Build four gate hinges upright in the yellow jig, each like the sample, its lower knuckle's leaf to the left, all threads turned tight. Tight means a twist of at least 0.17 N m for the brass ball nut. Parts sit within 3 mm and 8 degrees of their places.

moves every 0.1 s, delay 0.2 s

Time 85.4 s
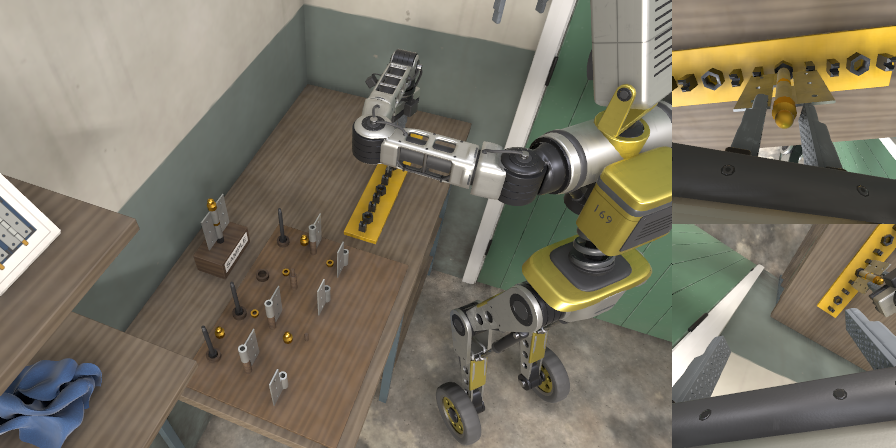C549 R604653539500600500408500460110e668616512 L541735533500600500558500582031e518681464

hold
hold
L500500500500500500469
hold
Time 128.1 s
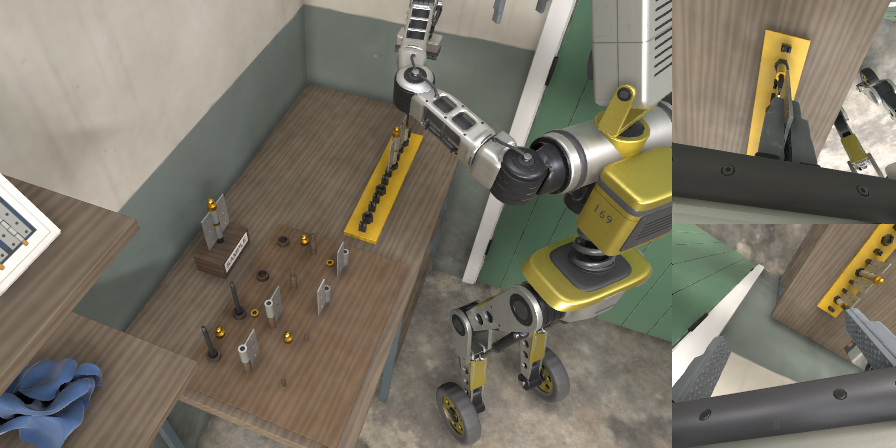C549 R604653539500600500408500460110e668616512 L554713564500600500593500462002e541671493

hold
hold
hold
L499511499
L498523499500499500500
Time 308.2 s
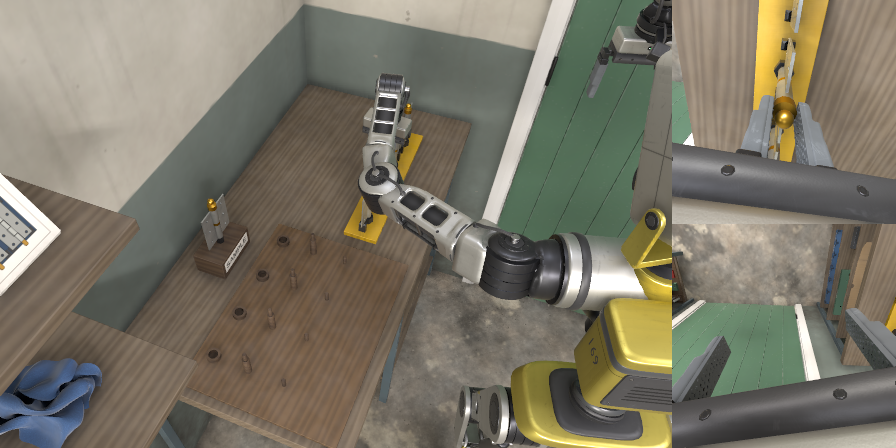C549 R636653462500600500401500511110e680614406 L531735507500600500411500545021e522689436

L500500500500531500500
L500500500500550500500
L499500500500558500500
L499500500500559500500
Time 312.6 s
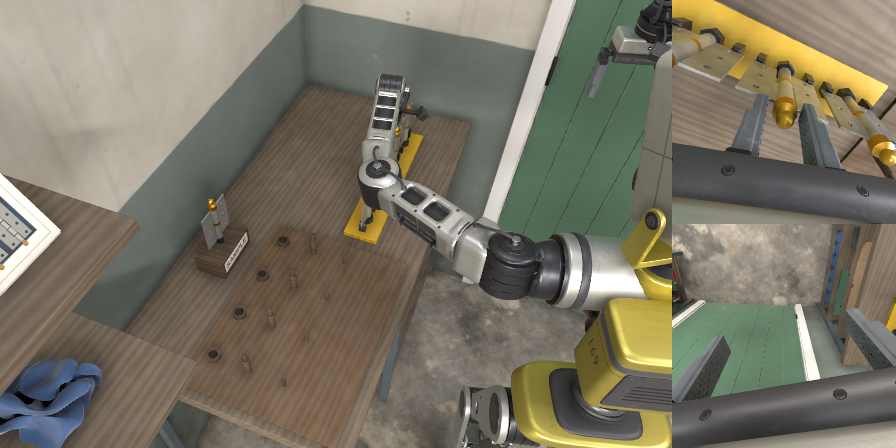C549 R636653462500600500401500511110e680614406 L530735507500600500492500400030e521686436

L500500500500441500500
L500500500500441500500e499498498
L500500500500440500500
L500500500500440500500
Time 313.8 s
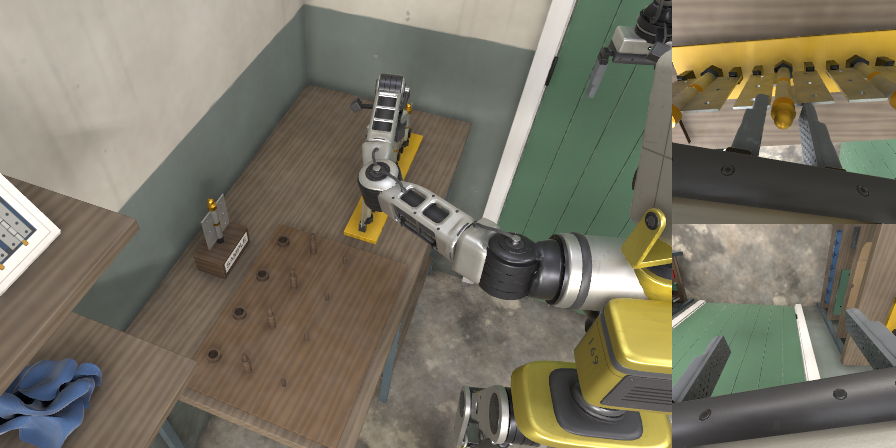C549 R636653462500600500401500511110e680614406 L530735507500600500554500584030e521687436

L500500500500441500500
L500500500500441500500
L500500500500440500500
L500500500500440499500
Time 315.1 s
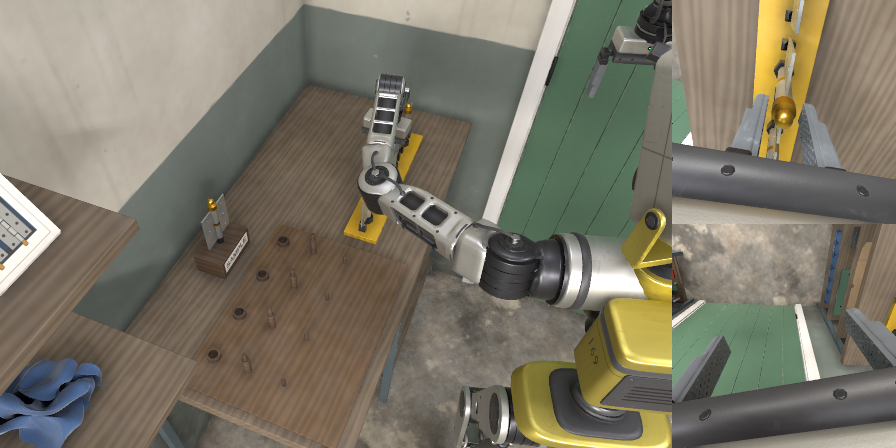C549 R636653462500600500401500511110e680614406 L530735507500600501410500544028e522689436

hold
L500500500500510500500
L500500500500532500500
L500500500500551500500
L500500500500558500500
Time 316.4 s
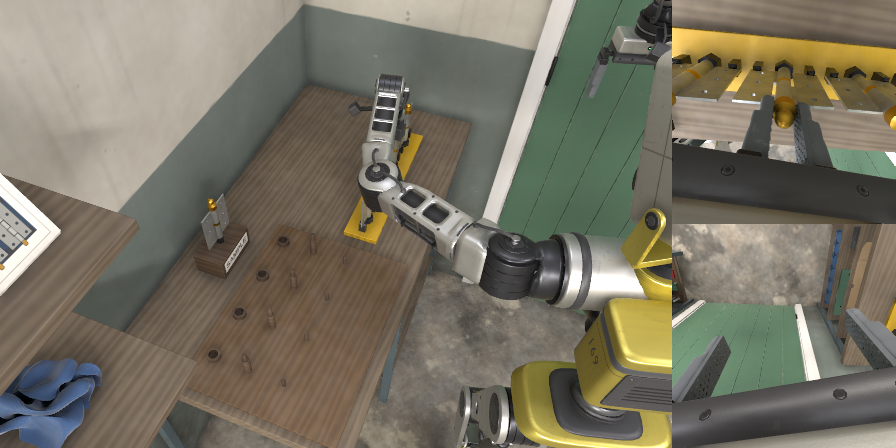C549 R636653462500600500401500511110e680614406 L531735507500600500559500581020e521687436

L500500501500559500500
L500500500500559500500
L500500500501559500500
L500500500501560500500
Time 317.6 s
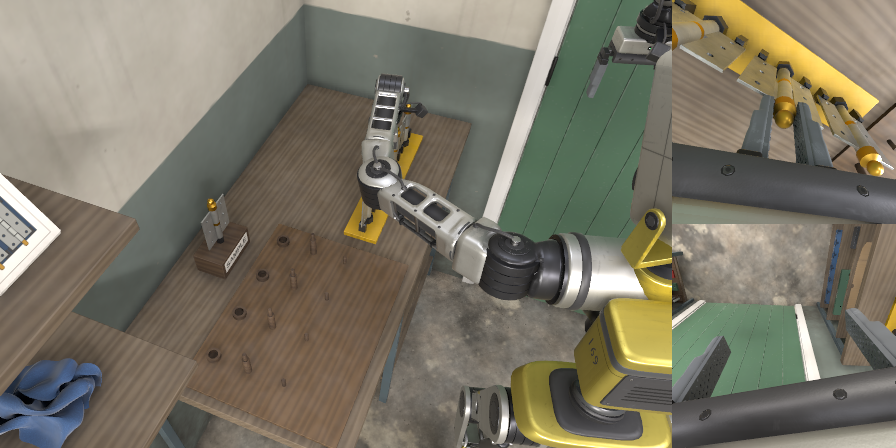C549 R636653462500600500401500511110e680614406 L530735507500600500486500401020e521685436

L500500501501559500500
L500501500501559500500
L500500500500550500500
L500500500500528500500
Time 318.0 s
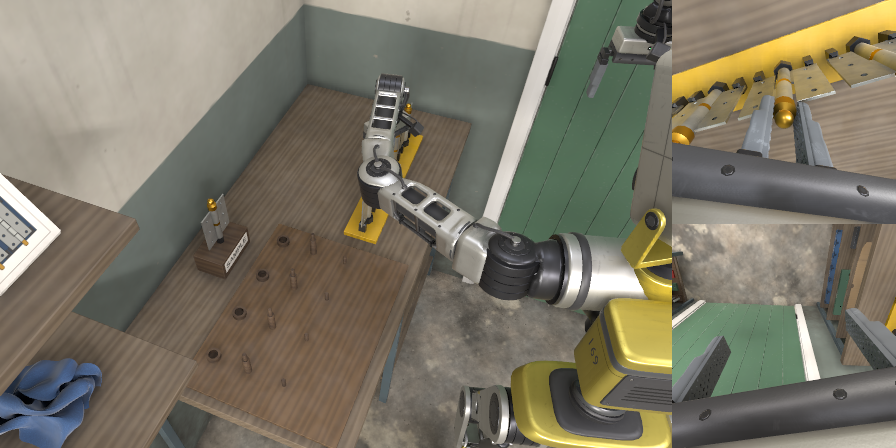C549 R636653462500600500401500511110e680614406 L530735507500600500414500449020e521685436

hold
hold
L500500500500500500511
hold
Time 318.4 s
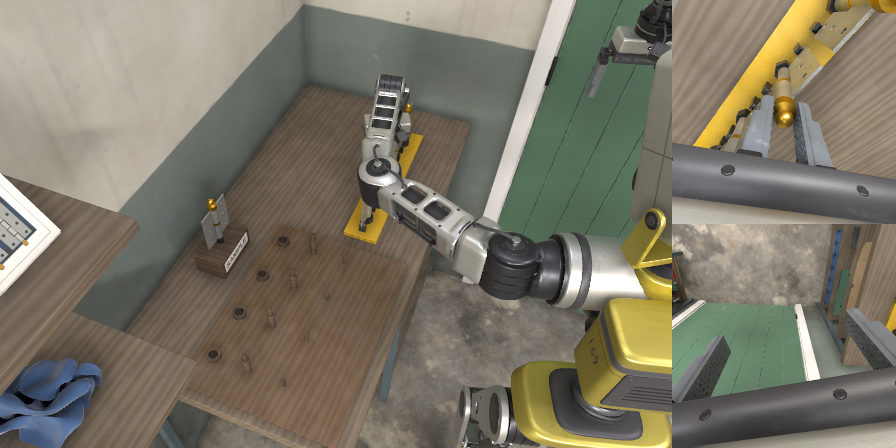C549 R636653462500600500401500511110e680614406 L530735507500600500400500493020e521684436

hold
hold
L500500500500498500500
L500500500500480500500
L500500500500457500500
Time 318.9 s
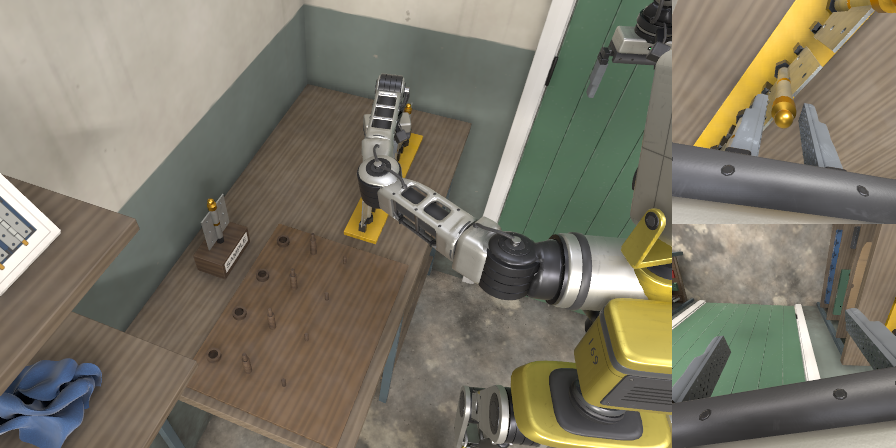C549 R636653462500600500401500511110e680614406 L530735507500600500400500493031e521684436

L500501500500444500500
L500501500500441500500
L500500500500441500500
L500499500500441499500
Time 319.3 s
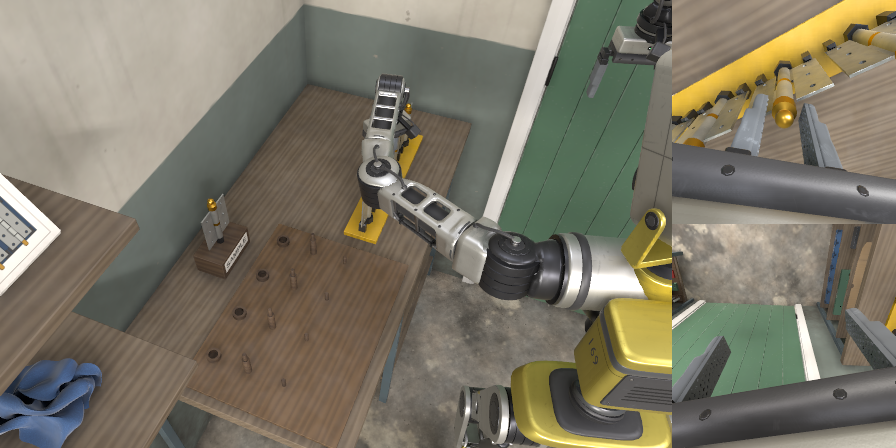C549 R636653462500600500401500511110e680614406 L530735507500600500418500443031e521685436

L500500500500440499500
L500501500500440500500
L500500500500441500500
L500500500500441500500
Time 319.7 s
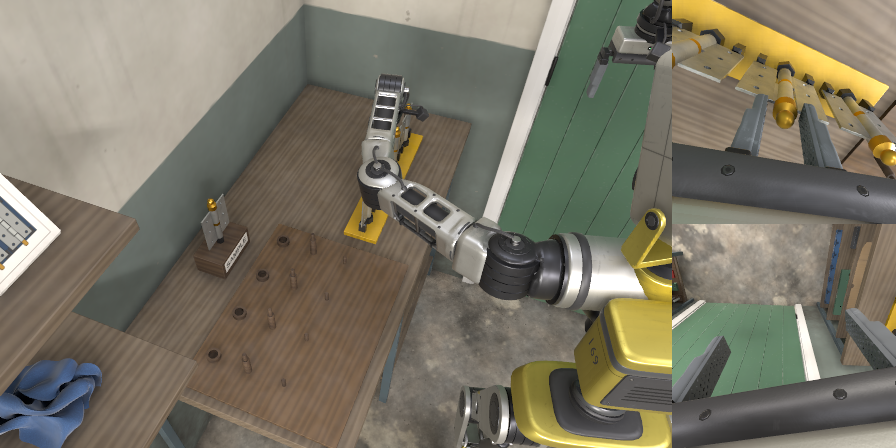C549 R636653462500600500401500511110e680614406 L530735507501600500492500400031e521686436

L500500500500441500500
L500500500500441500500
L501500500500441500500
L501500500500441500500
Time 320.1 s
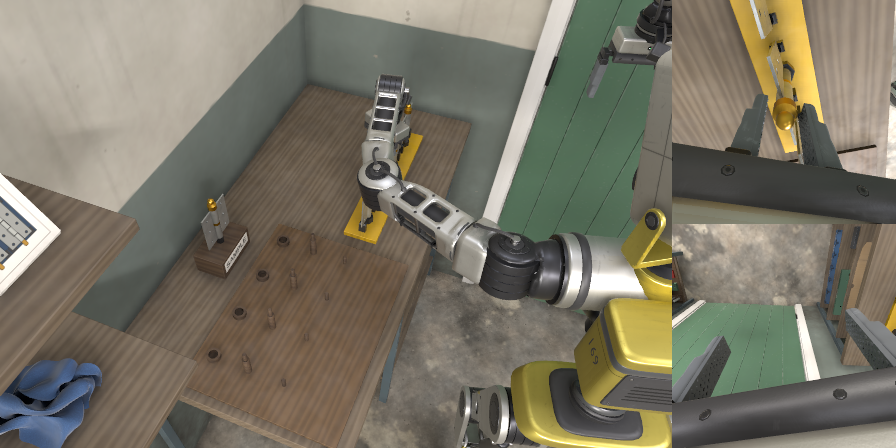C549 R636653462500600500401500511110e680614406 L530735507500600500572500430031e521686436

L500500500500441500500e500498501
L500500500500440500500
L499500500500440500500
L500500500500441499500
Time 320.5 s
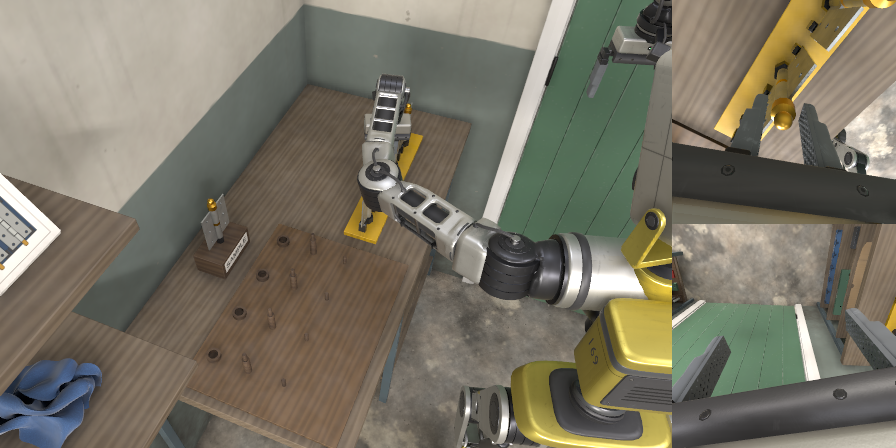C549 R636653462500600500401500511110e680614406 L531735507500600500599500511031e521687436

L500500500500441499500
L500500500500441500500
L500500500500441500500
L501500500500441500500
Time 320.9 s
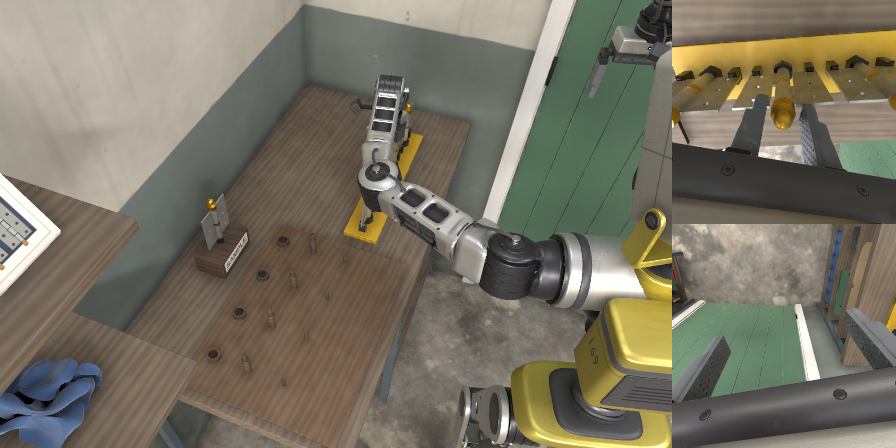C549 R636653462500600500401500511110e680614406 L530735507501600500554499584031e521687436

L500500500499440500500
L500500500499440500500
L500500500500441500500
L500500500500443500500
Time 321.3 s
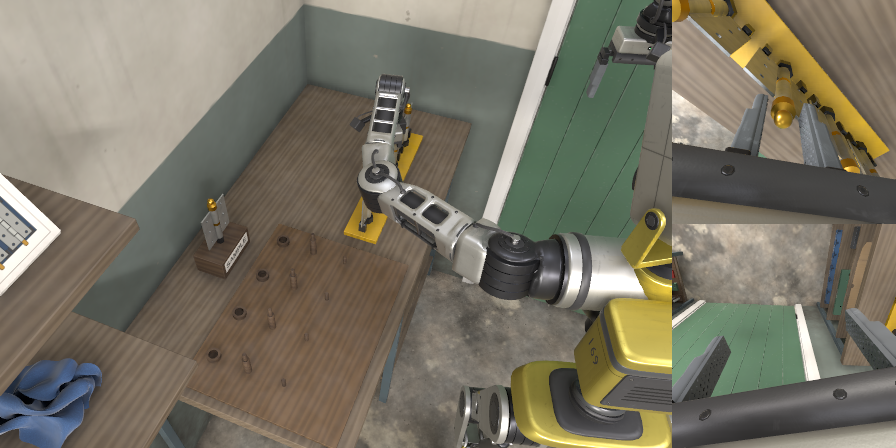C549 R636653462500600500401500511110e680614406 L531735507500600500469500595031e522688436

L500500499500461500500
L500500500500484500500
hold
hold
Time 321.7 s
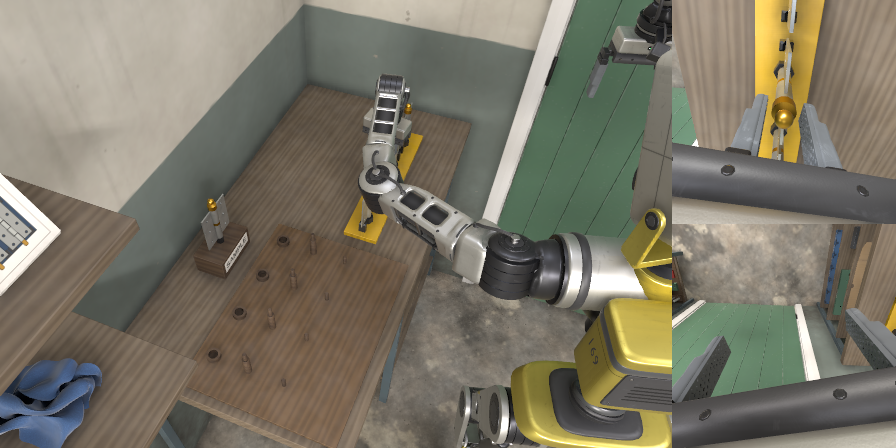C549 R636653462500600500401500511110e680614406 L531735507500600500412500547031e522689436

L500500500500500500469
hold
hold
hold
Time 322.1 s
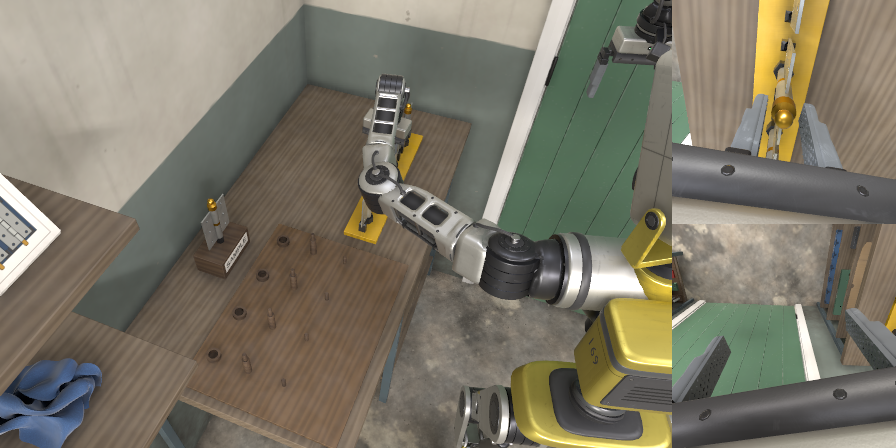C549 R636653462500600500401500511110e680614406 L530735507500600500410500544029e522689436

L500500500500502500500
L500500500500520500500
L500500500500543500500
L500500500500556500500
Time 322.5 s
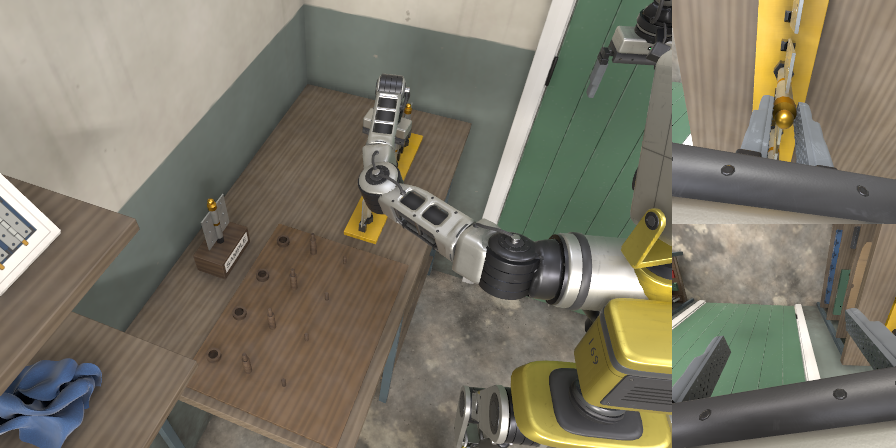C549 R636653462500600500401500511110e680614406 L531735507500600500416500554021e522689436

L500500500500559500500
L500500500500559500500
L500500500500559500500
L500500500500559500500
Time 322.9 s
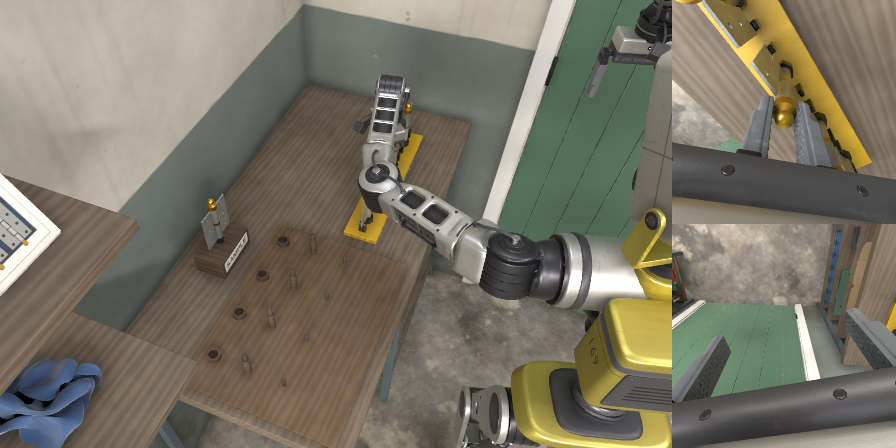C549 R636653462500600500401500511110e680614406 L531735507500600500475500597021e522688436

L500500500500559500500
L500500500500559500500
L500500500501560500500
L500500500501560500500
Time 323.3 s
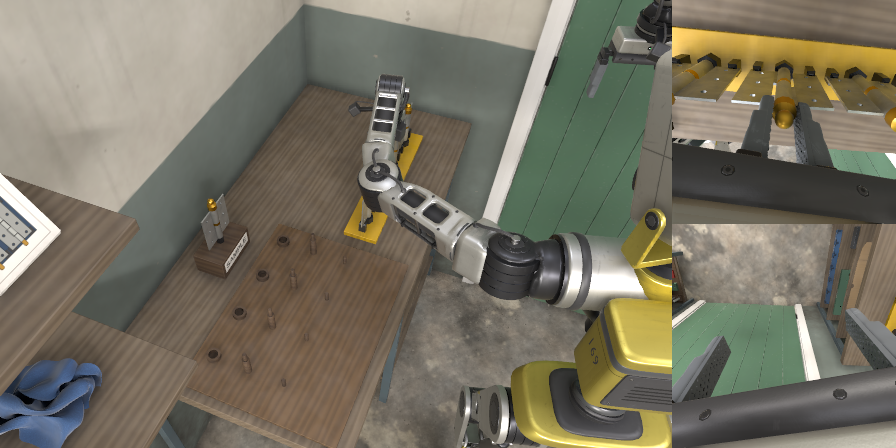C549 R636653462500600500401500511110e680614406 L531735507500600500567500574021e522687436

L500500501500559500500
L500500501500559500500
L500500501501559500500
L500500500501559500500
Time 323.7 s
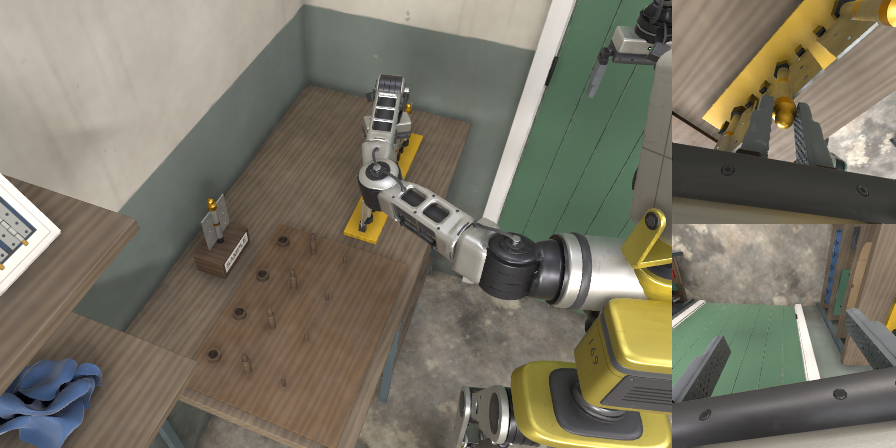C549 R636653462500600500401500511110e680614406 L530735507500600500600500506021e521687436

L500500500501560500500
L500500501501560500500
L500500501500559500500
L500500501500559500500
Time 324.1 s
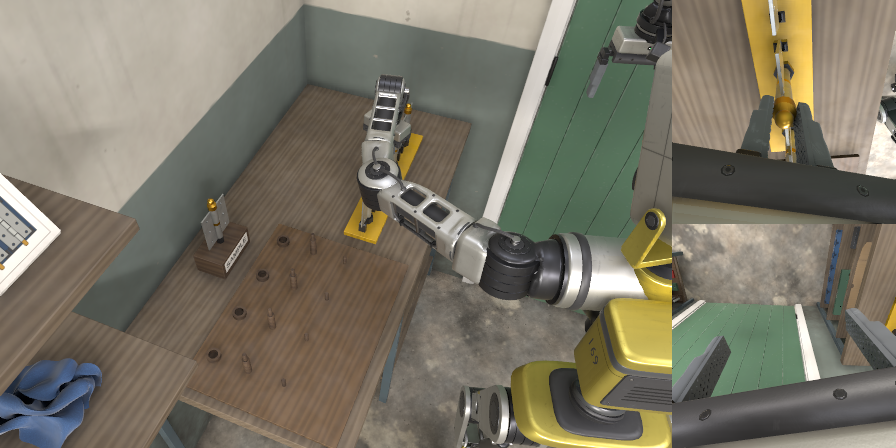C549 R636653462500600500401500511110e680614406 L530735507500600500567500426021e521686436

L500500500501559500500
L500500500501559500500
L500500500501559500500
L500500501500560500500
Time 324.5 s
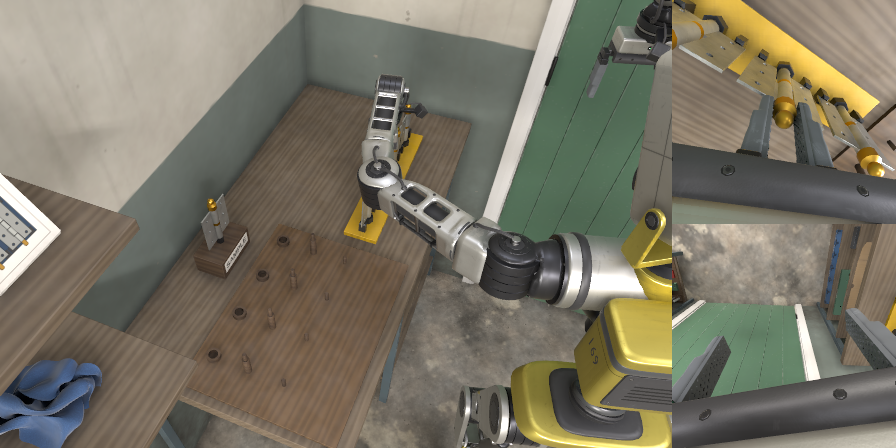C549 R636653462500600500401500511110e680614406 L530735507500600500486500401021e521685436

L500500501500560500500
L500500500501559500500
L500500500501557500500
L500500500500539500500
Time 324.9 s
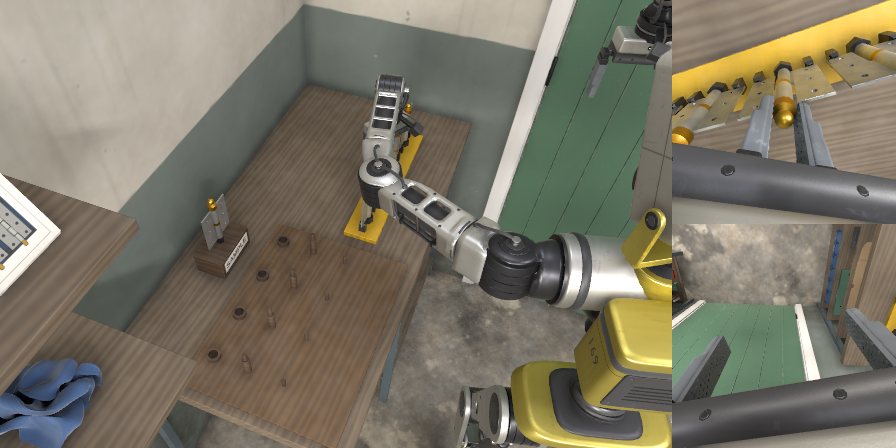C549 R636653462500600500401500511110e680614406 L530735507500600500414500448021e521685436

L500500500500517500500
hold
L500500500
L500500500500499500510
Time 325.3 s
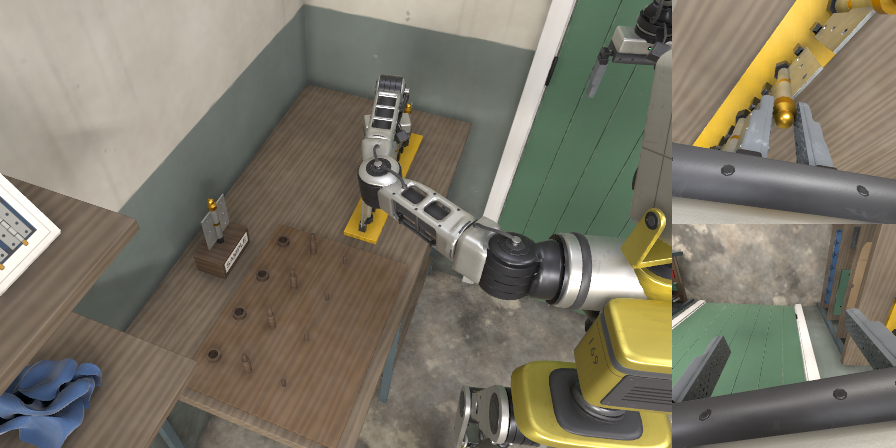C549 R636653462500600500401500511110e680614406 L530735507500600500400500493021e521685436

hold
hold
hold
L500500500500499500500
L500500500500481500500
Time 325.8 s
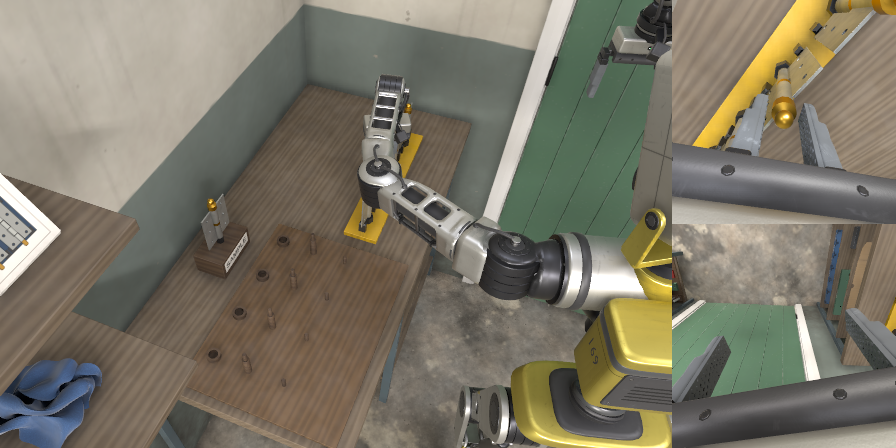C549 R636653462500600500401500511110e680614406 L530735507500600500400500492031e521685436

L500500500500459500500
L500500500500447500500
L500500500500444500500
L500500500500443500500
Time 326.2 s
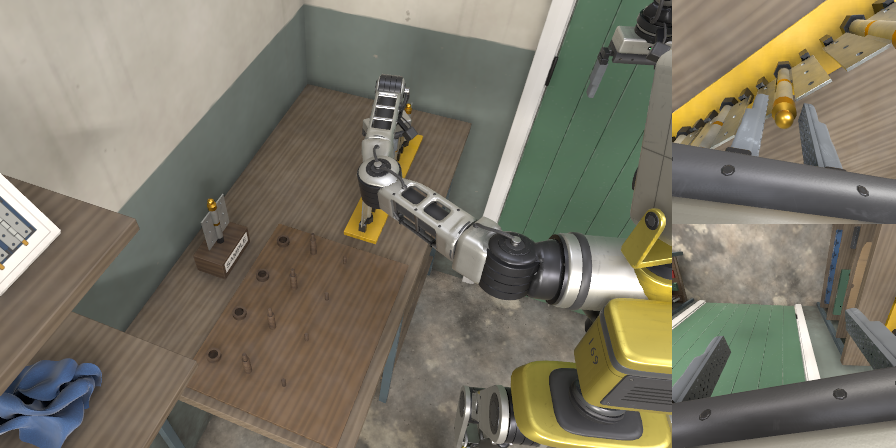C549 R636653462500600500401500511110e680614406 L530735507500600500411500454031e521685436

L500500500500443500500
L500500500500444500500
L500501500500444500500
L500501500500443500500
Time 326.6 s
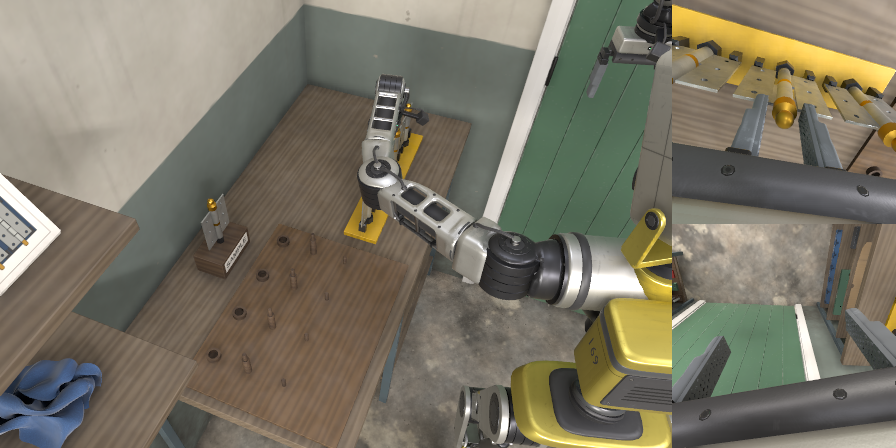C549 R636653462500600500401500511110e680614406 L530735507500600500475500403031e521685436

L500500500500443500500
L500499500500444500500
L500500500500444500500
L500500500500443500500
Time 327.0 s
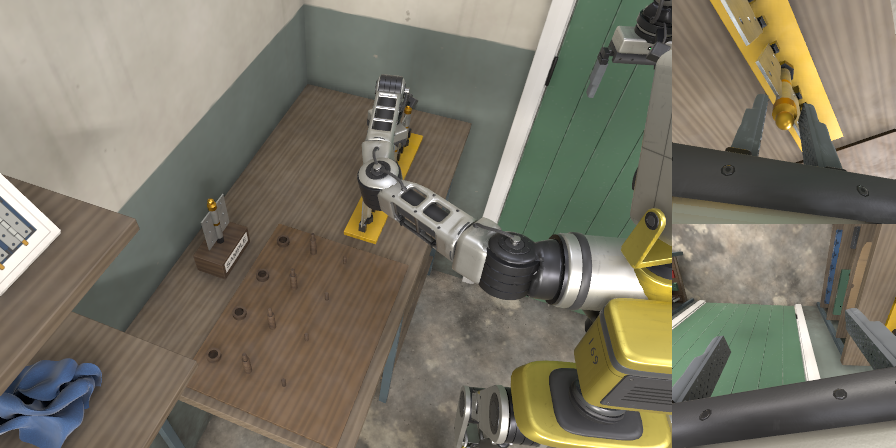C549 R636653462500600500401500511110e680614406 L530735507500600500556500417031e521686436

L501500500500443500500
L501500500500444500500
L500500500500444500500e499498499
L500500500500444500500
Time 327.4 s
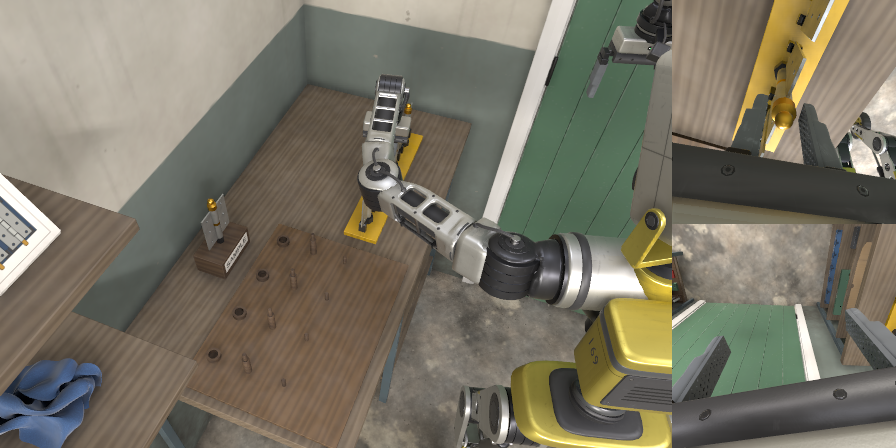C549 R636653462500600500401500511110e680614406 L531735507500600500599500487031e521687436

L500500500500443500500
L500500500500443500500
L500500500500444500500
L500500500500444500500
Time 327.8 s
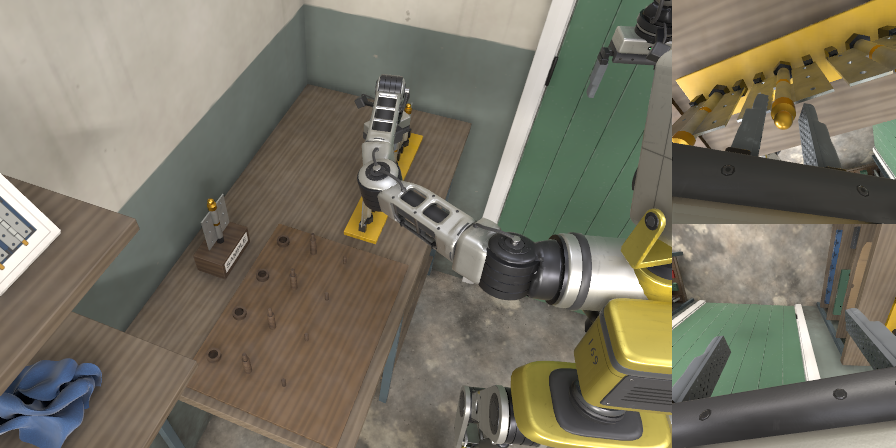C549 R636653462500600500401500511110e680614406 L531735507500600500576500566031e521687436

L500500500500445500500
L500500500500462500500
L500500500500485500500
hold
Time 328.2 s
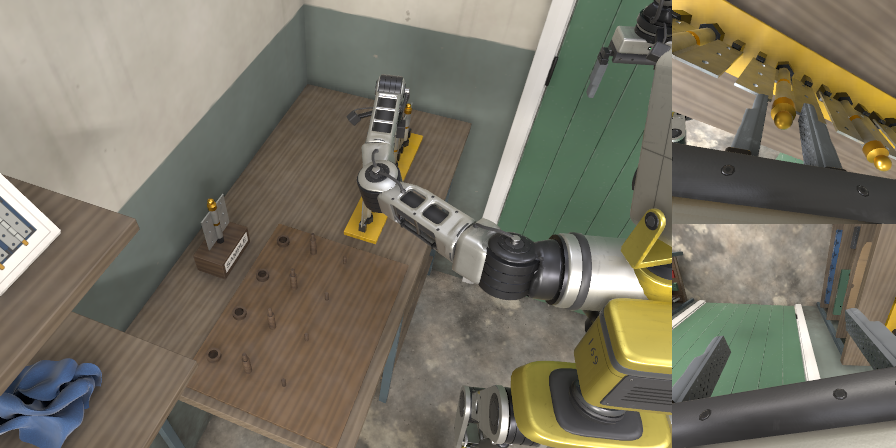C549 R636653462500600500401500511110e680614406 L530735507500600500506500600031e521688436

L500500500500500500500
hold
L500500500500500500469
hold
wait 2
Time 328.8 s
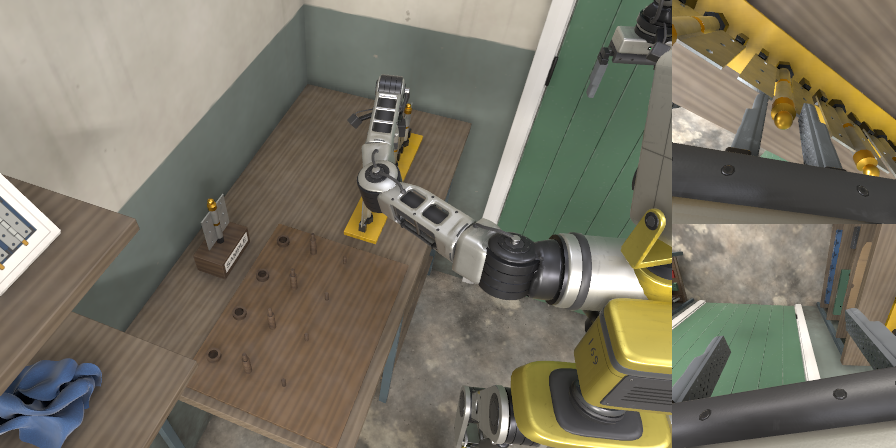C549 R636653462500600500401500511110e680614406 L530735507500600500499500600021e521688436

L500500500500502500500
L500500500500519500500
L500500500500541500500
L500500500500553500500
L500500500500556500500
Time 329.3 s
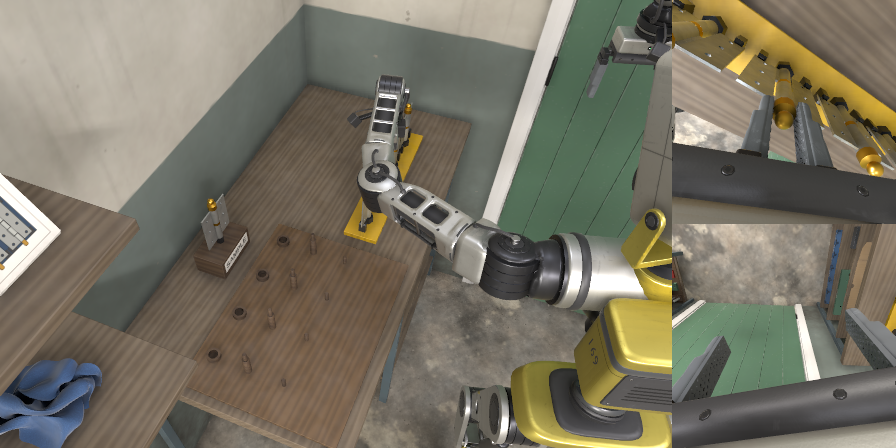C549 R636653462500600500401500511110e680614406 L530735507500600500511500599020e521688436

L500500500500557500500
L500500500500557500500
L500500500500557500500
L500500500500557500500
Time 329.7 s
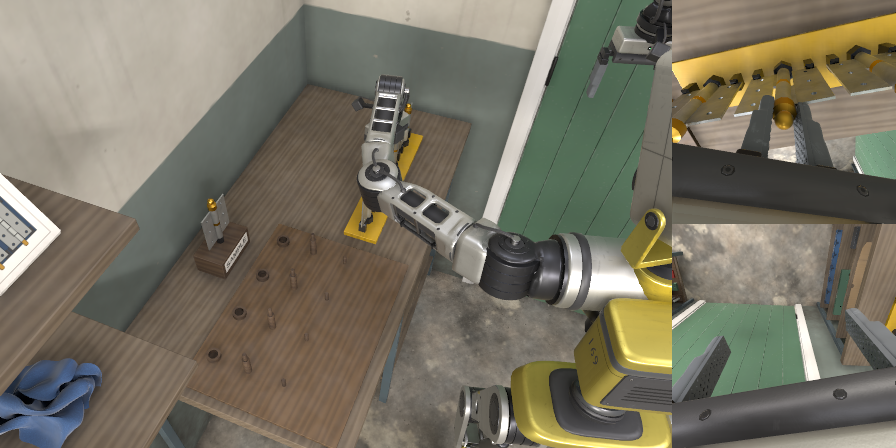C549 R636653462500600500401500511110e680614406 L530736507500600500580500560020e521687436

L500500500500556500500
L500500500501556500500
L500500500501557500500
L500500501500557501500
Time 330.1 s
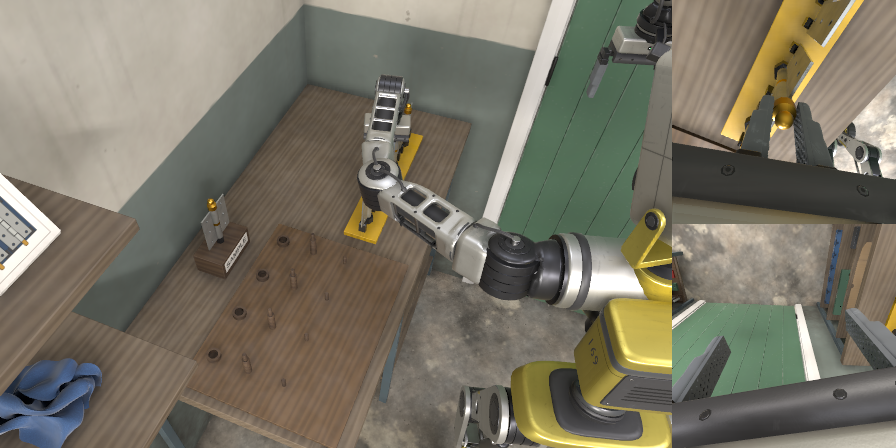C549 R636653462500600500401500511110e680614406 L531736507500600500598500481020e521686436

L500500501500557501500
L500500500500557500500
L499500500500557500500
L500500500500556500500
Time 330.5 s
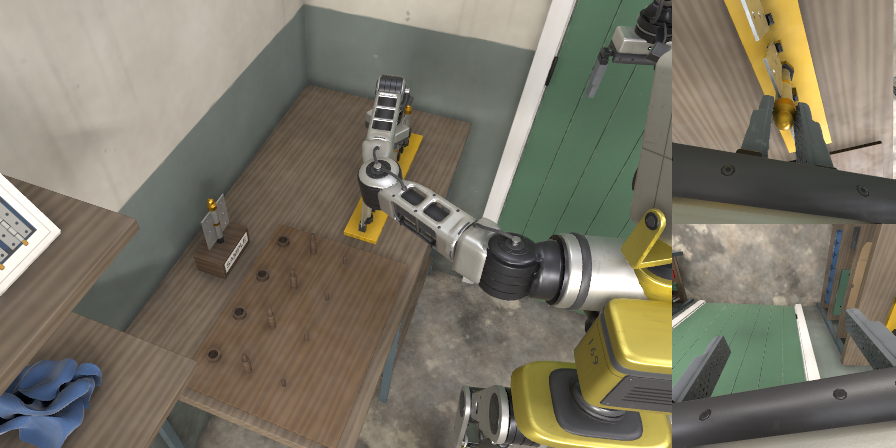C549 R636653462500600500401500511110e680614406 L531736507500600500551500414020e521686436

L500500500500484500500
hold
hold
hold
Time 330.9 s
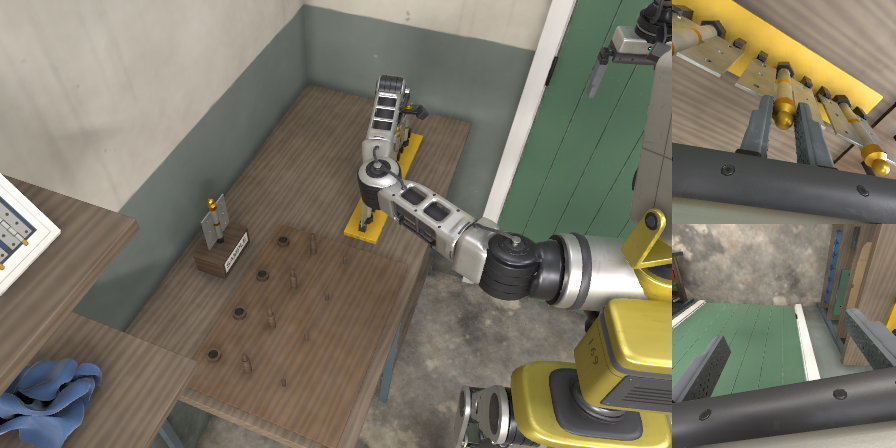C549 R636653462500600500401500511110e680614406 L531736507500600500504500400021e521685436

hold
L500500500500518500500
L500500500500538500500
L500500500500547500500
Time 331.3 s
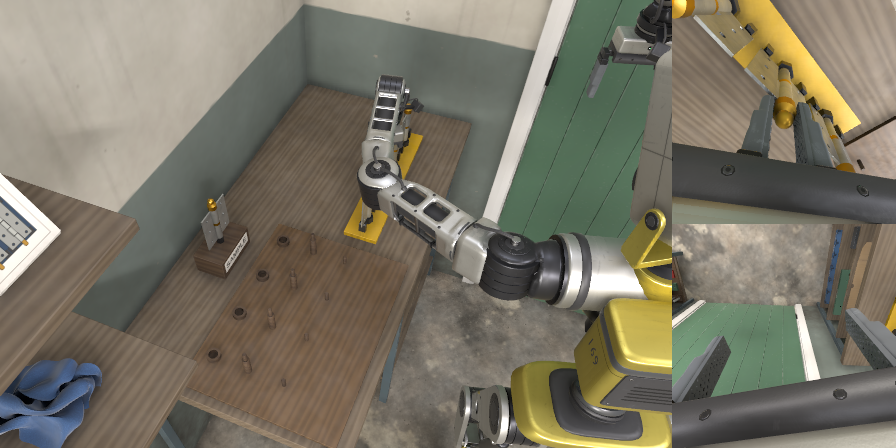C549 R636653462500600500401500511110e680614406 L530736507500600500525500403020e521686436

L500500500500545500500
L500500500500529500500
hold
hold
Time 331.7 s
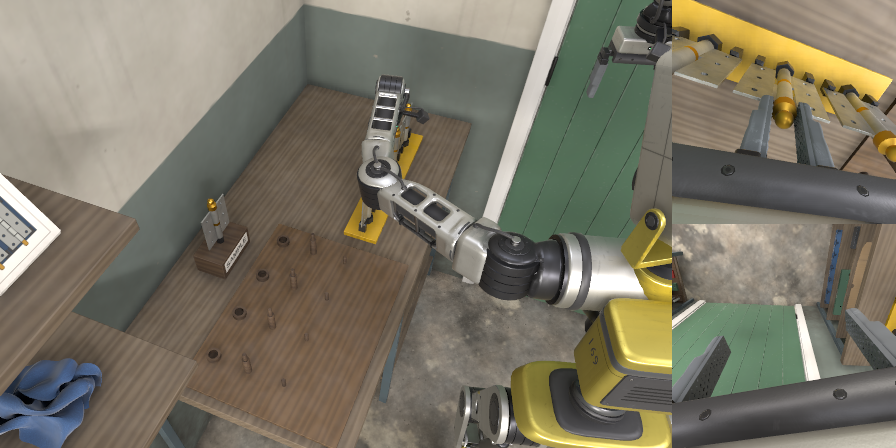C549 R636653462500600500401500511110e680614406 L530736507500600500466500406021e521685436

hold
L500500500500500500518
hold
hold
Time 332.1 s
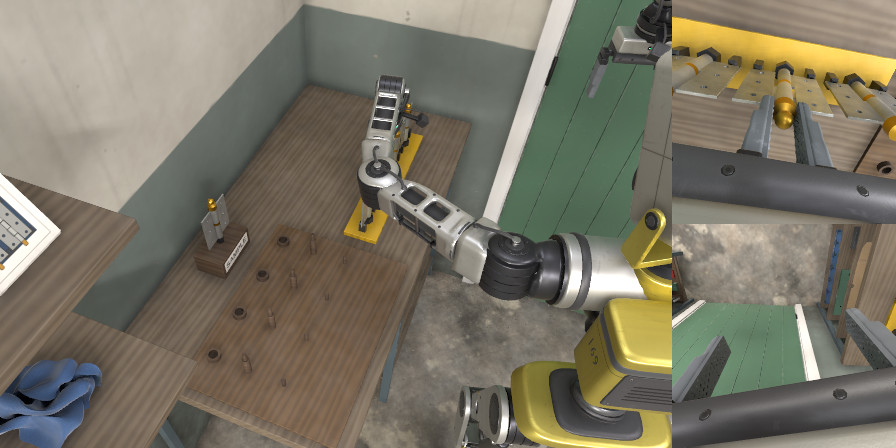C549 R636653462500600500401500511110e680614406 L530736507500600500458500409020e521685436

hold
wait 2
L500486500
L501471499500500500532
L504457490
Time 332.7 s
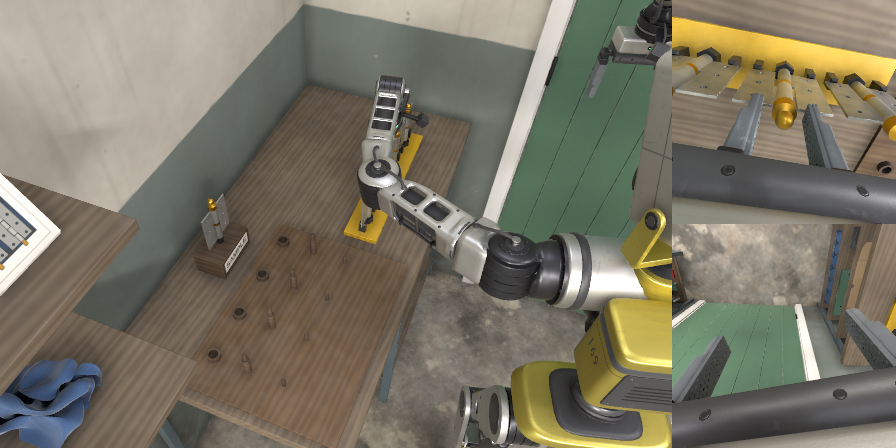C549 R636653462500600500401500511110e680614406 L530735507500600500458500409038e521685436

L508451478
L514458462
L520470448
L520478444
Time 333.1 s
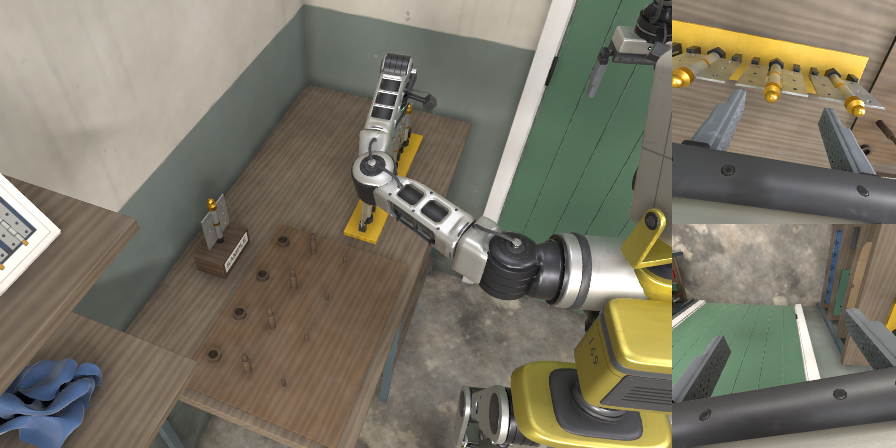C549 R636653462500600500401500511110e680614406 L533717501500600501458501409070e518680433

L519481449
L514487462
L509492476
L505497488
